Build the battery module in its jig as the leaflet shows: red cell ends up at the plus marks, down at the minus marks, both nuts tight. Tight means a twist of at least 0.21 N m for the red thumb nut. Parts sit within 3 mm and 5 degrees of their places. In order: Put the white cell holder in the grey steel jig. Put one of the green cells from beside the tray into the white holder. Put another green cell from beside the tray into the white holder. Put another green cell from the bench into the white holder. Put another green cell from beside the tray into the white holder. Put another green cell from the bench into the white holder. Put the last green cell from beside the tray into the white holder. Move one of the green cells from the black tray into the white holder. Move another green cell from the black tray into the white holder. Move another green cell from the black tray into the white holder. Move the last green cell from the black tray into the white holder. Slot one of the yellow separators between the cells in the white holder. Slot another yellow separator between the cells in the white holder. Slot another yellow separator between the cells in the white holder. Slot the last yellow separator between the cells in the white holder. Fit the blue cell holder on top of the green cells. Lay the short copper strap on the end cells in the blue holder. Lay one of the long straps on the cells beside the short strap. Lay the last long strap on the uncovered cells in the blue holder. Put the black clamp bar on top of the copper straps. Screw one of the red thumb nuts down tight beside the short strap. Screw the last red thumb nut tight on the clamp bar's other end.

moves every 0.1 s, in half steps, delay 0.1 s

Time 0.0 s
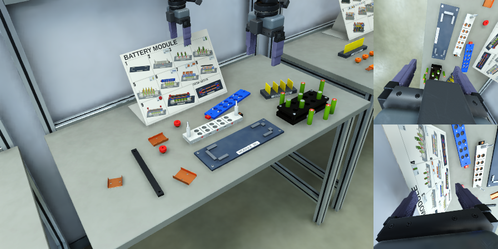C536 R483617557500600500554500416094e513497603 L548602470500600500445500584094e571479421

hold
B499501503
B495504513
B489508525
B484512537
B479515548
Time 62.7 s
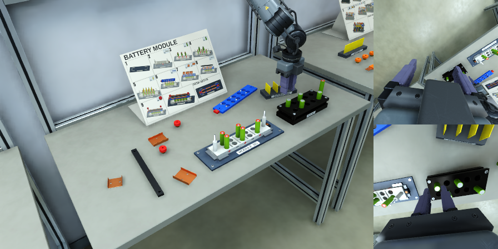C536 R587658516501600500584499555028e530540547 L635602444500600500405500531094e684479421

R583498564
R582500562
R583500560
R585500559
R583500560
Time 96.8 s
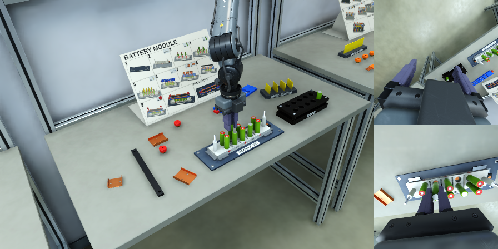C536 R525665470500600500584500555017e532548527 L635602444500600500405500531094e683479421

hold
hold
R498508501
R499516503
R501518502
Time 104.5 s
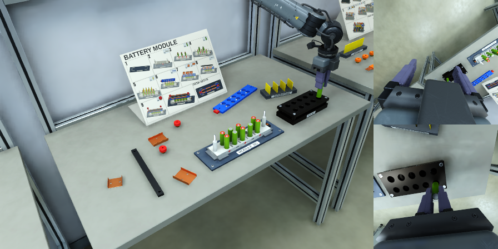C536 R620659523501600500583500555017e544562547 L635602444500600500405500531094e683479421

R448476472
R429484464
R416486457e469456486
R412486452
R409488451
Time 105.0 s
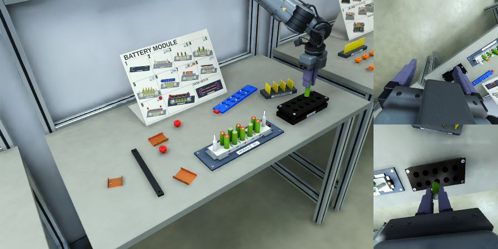C536 R602653513501600499583500555017e536551547 L635602444500600500405500531094e684479421

R408488454
R410486453
R410486453
R410486453
R410486453
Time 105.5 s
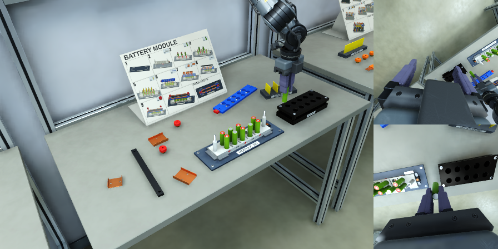C536 R576649500501600500584500555017e529539544 L635602444500600500405500531094e684479421

R412490452
R409494451
R410504453
R414514453
R429524459
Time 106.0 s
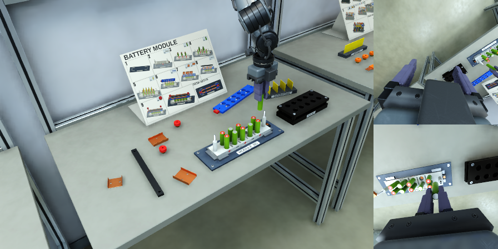C536 R551649487501600500584499555017e527533542 L635602444500600500405500531094e683479421

R443532470
R464544482
R482554491
R496550497
R500538500
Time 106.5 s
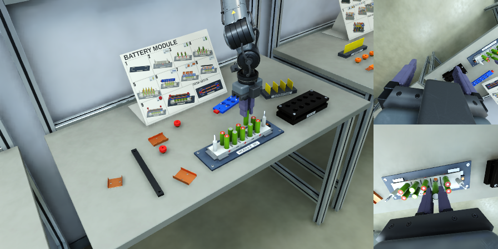C536 R540660480501600500584499555017e529542537 L635602444500600500405500531094e683479421

R498526501
R498514501
R500508500
R502506499
hold
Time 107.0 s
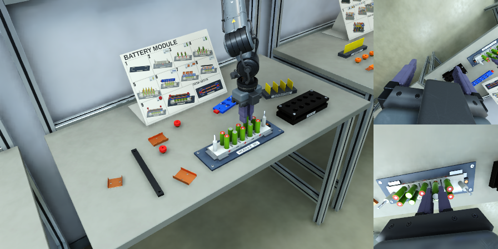C536 R540666480501600500583500555017e531546536 L635602444500600500405500531094e683479421

hold
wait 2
R497508499499500498500
R497516499501500497500
R500518500
R502516499
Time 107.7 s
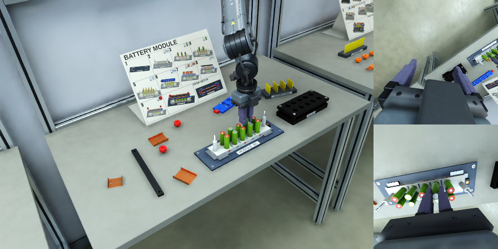C536 R540668480502600500584499555017e532547535 L635602445500600500405500531094e683479421

R498516501
R498514501
hold
hold
hold
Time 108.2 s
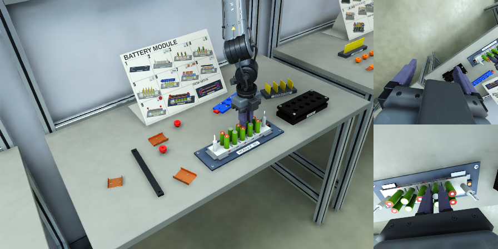C536 R540671480502600500583498555017e533550534 L635602444500600500405500531094e684479421

hold
R498500501
hold
R496500500
hold
hold
R496500502501500502510
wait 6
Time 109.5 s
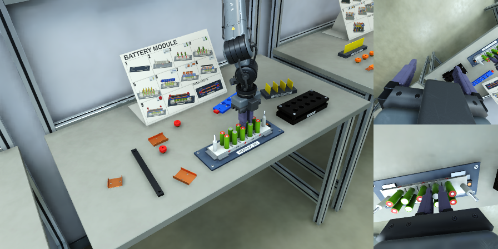C536 R540671480502600500583498555022e533550534 L635602444500600500405500531094e684479421

hold
R502498499
R502482499500498500500
R501466502
R506464513500494500500
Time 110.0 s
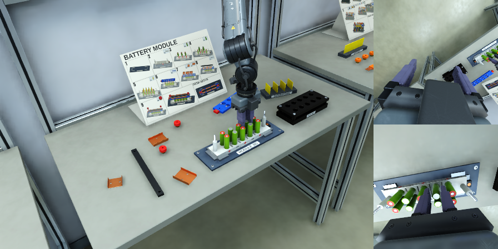C536 R540670480502600500583498556027e532549535 L635602444500600500405500531094e684479421

R513470527500486500500
R522482545500478500500
R528492562500472500500
R534496568499466498500
R534496570500464500500
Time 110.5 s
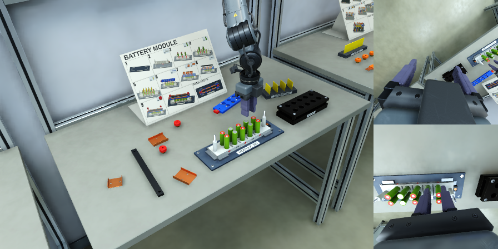C536 R544663490501600500573499568027e529540541 L635602444500600500405500531094e684479421

R535498572500464500500
R535498572500464500500
R534498573500466500500
R535498572500466500500
R535496572500464500500
